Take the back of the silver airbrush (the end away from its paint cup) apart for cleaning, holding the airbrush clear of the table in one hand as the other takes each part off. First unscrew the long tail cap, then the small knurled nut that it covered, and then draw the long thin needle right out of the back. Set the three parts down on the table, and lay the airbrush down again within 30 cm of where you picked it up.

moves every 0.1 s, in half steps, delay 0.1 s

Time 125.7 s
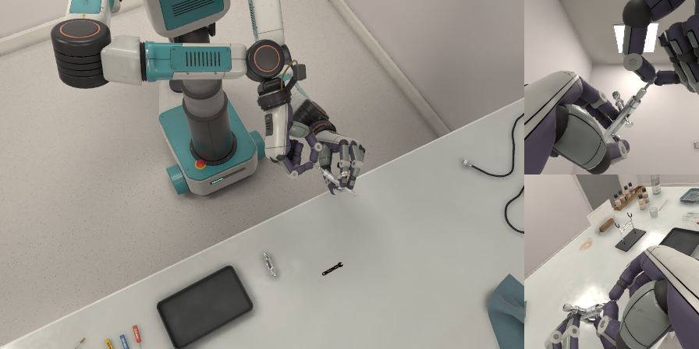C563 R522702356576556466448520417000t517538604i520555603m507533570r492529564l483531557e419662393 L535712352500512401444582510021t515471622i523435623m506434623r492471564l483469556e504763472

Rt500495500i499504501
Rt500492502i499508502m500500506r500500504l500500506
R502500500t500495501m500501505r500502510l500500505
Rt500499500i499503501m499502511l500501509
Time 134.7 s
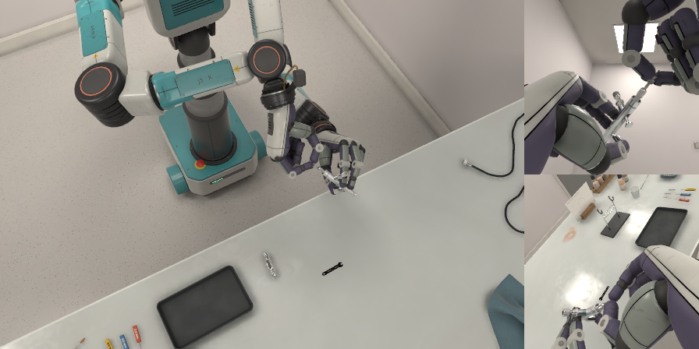C563 R522702356576556466443532424000t518539604i520554603m507533570r492529565l483531557e422688389 L535712352500512401444582510021t515471622i524435623m506434623r492471564l483469556e504763472

R498498498445460523500t502510494i502492495
R498498498444458525500t502511493i502491494e452488496 L498498502
R498498500442458525500 Le502502500
R498498500442460525500
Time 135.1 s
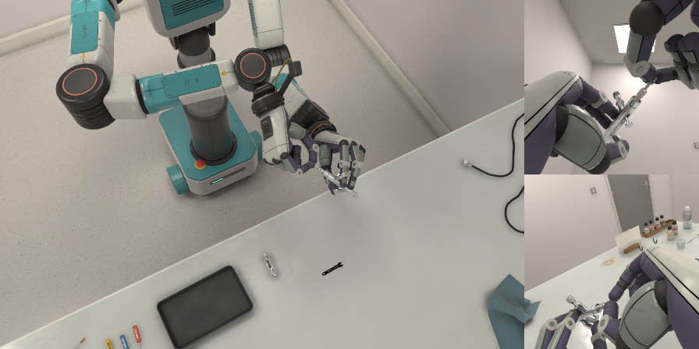C563 R522702356576556467469486406000t518539604i520553603m507533570r492529565l483531557e413686388 L535712351500512401444582510021t515471622i524435623m506434623r492471564l483469556e503763472

R500502498444460525500e458498499
R500496498442458525500
R498498500442458525500e455490502
R500498500445458523500
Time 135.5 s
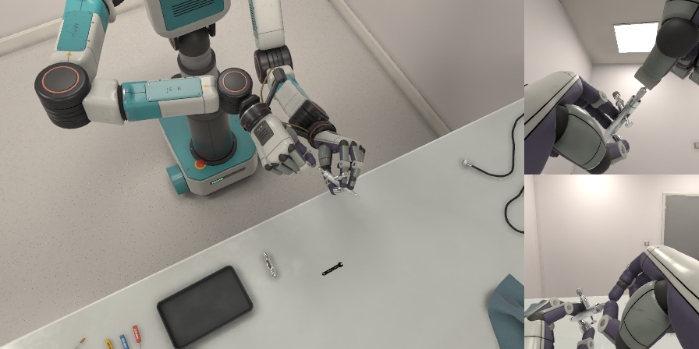C563 R522702356576556466505443418000t518539604i520553603m507533570r492529565l483531557e403685387 L535712352500512401444582510021t515471622i524435623m506434623r492471564l483469556e504764472

R502498500444458525500
R502500500444458525500
R502496500445458523500
R502496502444456525500
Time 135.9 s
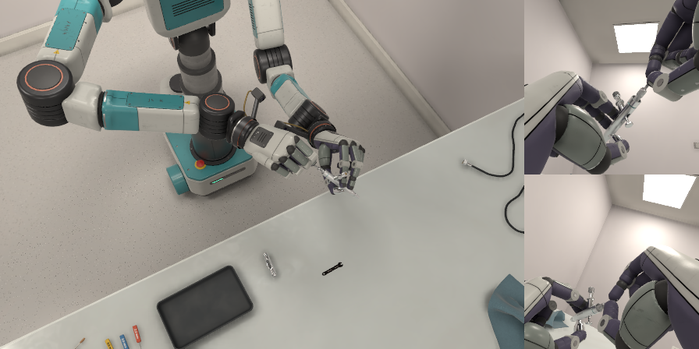C563 R522702355576555466543418462000t518539604i520553603m507533570r492529565l483531557e394685388 L535712351500512401444582510021t515471622i524435623m506434623r492471564l483469556e504763472

R502496502442456525500
R503498504442458525500
R502500500444460525500
R500500502444458525500
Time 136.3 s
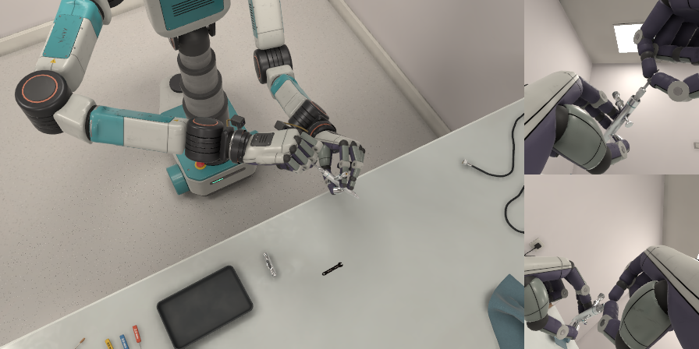C563 R522701355576555466561422510000t518539604i520553603m507533570r492529565l483531557e392693388 L535712351500512401444582510021t515471622i524435623m506434623r492471564l483469556e504763472

R500502502442458525500
R500500502442458525500
R501498504442456525500
R501496506442456527500
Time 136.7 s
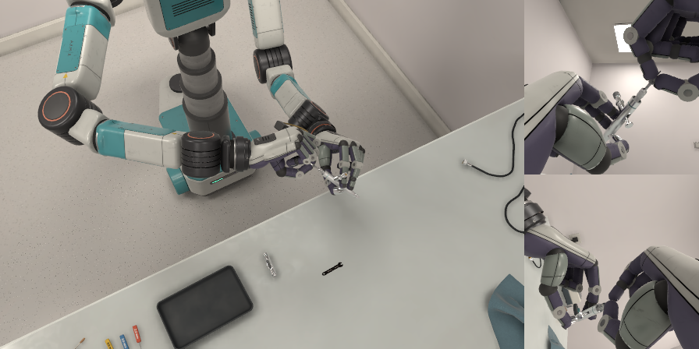C563 R522701355576555465563450559000t518539604i520553603m507533570r492529565l483531557e400703388 L535712351500512401444582510021t514471622i524435623m506434623r492471564l483469556e504763472

R503498506444458527500
R503496506444458527500 Lt506477491i498510497m500512495
R501498506442458527500
R501498506442458527500 L502498502
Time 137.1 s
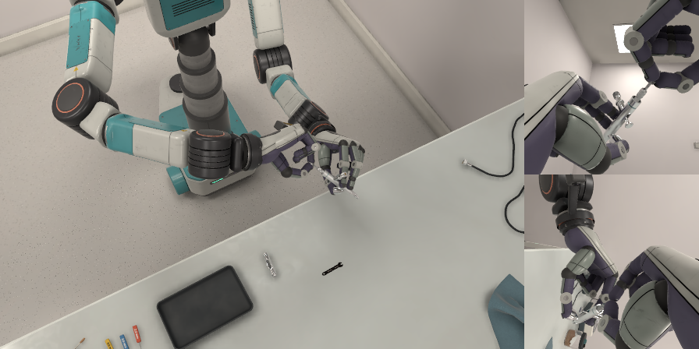C563 R522701356576555466544495590000t518539604i520553603m507533570r492529565l483531557e410695387 L535712351500512401444582510021t515471622i524435623m506434623r492471564l483469556e504763472

R501498504444458527500
R501498504444458527500
R499500504444458525500
R499500504442460525500
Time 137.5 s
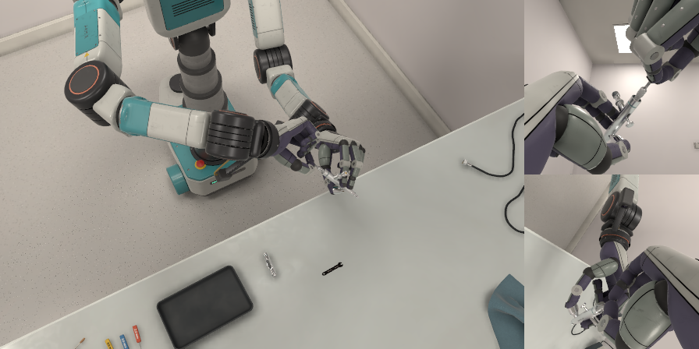C563 R522701357576555466510542590000t518539604i520553603m507533570r492529565l483531557e420684389 L535712352500512401444582510021t516471622i524436622m507435623r492471564l483469556e504763472

R498500502442460527500
R499498504442460527500
R498498504444460525500
R496498503444458525500 Lt503476491m499510496
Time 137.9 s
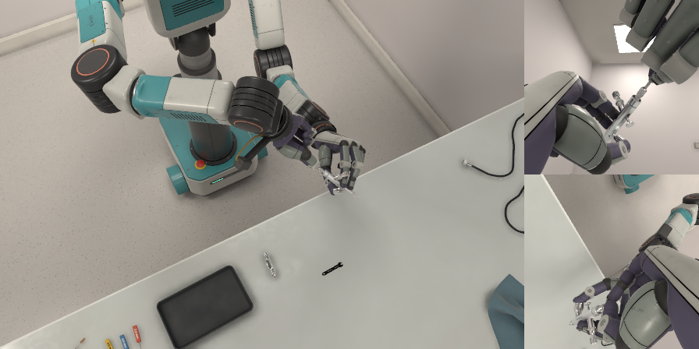C563 R522701357576555466473575561000t518539604i520553603m507533570r492529565l483531557e425676391 L535712351500512401444582510021t516471622i524436622m507435623r492471564l483469556e504763472

R498500502442458527500 L500498500
R502502502442460527500 L502500500
R500500502444460525500
R498498502449462524500
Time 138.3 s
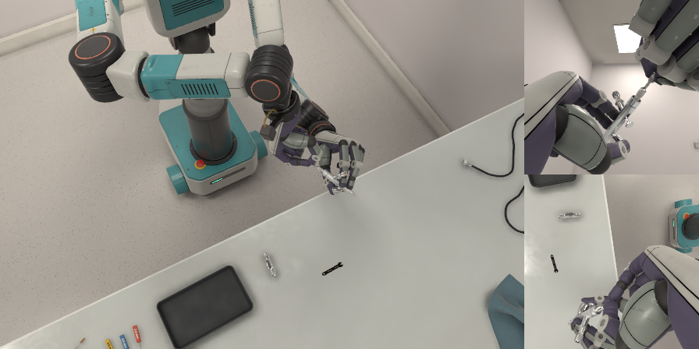C563 R522702357576555466445583511000t518539604i520553602m507533570r492529565l483531557e425670392 L535712352500512401444582510021t515471622i524436622m506435623r492471564l483469556e504763472

R498498500453466520500 L500498500
R498500502460472517500
R496500501468478514500 L498498500
R498500502481486508500
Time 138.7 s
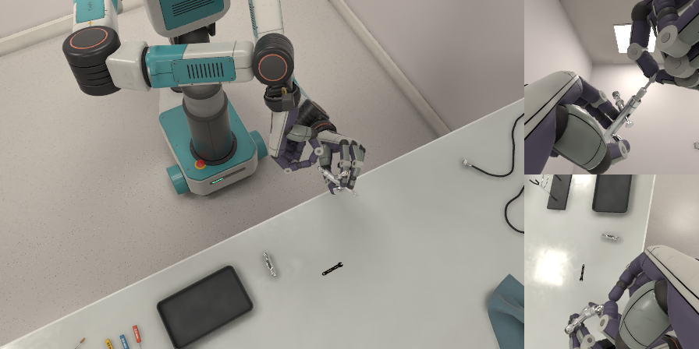C563 R522702357576555466435567463000t518539604i520553602m507533570r492529565l483531557e423666393 L535712352500512401444582510021t515471622i524435622m506435623r492471564l483469556e504763472

R498500500494496503500
R500498500
Rt502512492i502492495
hold
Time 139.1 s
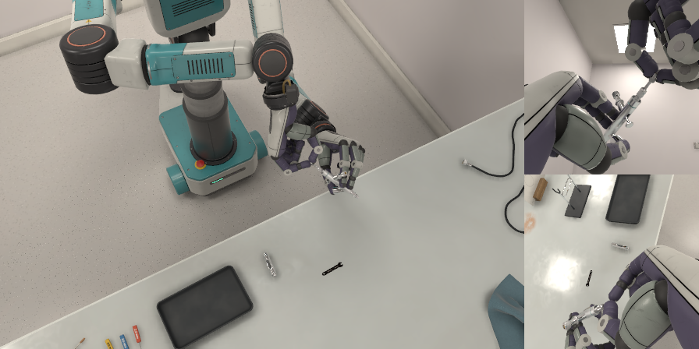C563 R521702357576555466435563457000t518539604i520553602m507533570r492529565l483531557e422666393 L535712351500512401444582510021t515471622i524435622m506435623r492471564l483469556e504763472

hold
hold
hold
hold
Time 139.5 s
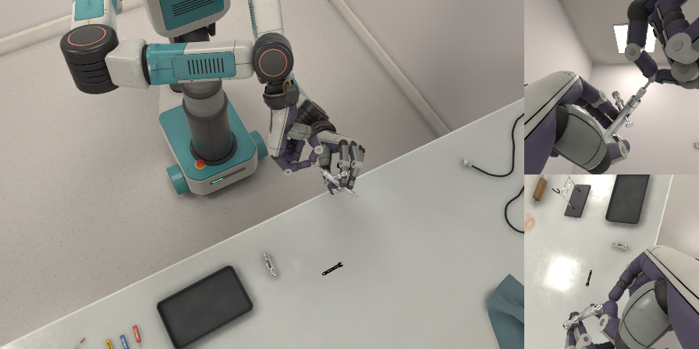C563 R521702357576555466435563457000t519539604i520553603m507533570r492529565l483531557e422666393 L535712351500512401444582510021t515471622i524435622m506435623r492471564l483469556e504763472

hold
R498498504494494503500
R496498503485488506500
R496498499483488508500 L498500500
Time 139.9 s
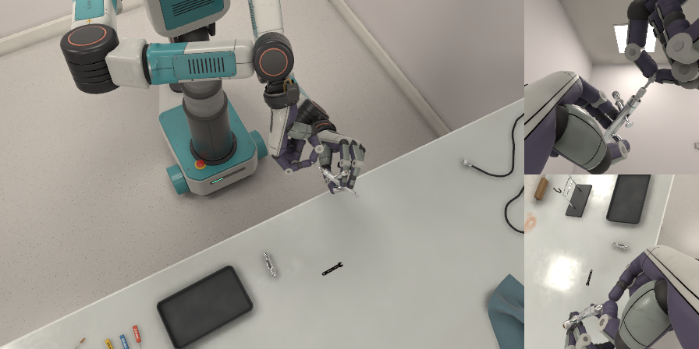C563 R522701358576556467435561455000t519539604i520553603m507533570r492529565l483531557e422666393 L535712352500512401444582510021t515471622i524436622m506435623r492471564l483469556e504763472

R496498498483488508500
R498498502483488508500
R496498501483490506500
R498498502490494503500
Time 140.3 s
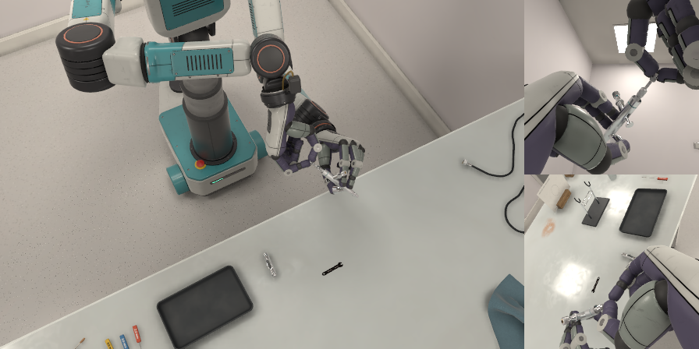C563 R521701357576556467437551441000t519539604i520553603m507533570r492529565l483531557e421664393 L535712352500512401444582510021t516471622i524435622m506435623r492471564l483469556e504763472

hold
R502498502 L502500500
Lt502476491
hold
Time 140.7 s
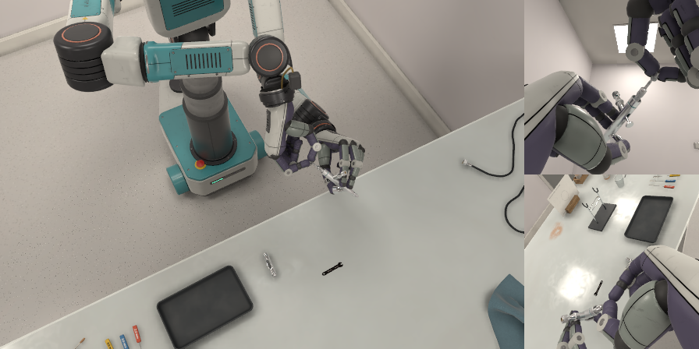C563 R521701357576555466438547437000t519539604i520553603m507533570r492529565l483531557e420664393 L535712352500512401444582510021t516471622i524435622m506435623r492471564l483469556e504763472

R496498501
R494496503
R493494505
R491492505t500512491
